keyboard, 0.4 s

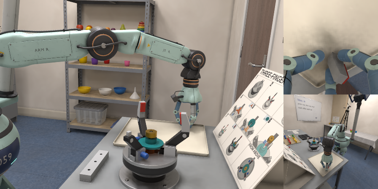R 197 344 969, 1 100 0, -19 0 98, 25, tips 0 -20 147, 18 10 147, -19 10 147. Base. Camera 372, 1 24 97, 100 -4 0

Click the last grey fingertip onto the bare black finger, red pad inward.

> x15 thumb 0 8 0 index -5 -2 0 middle 5 -2 0
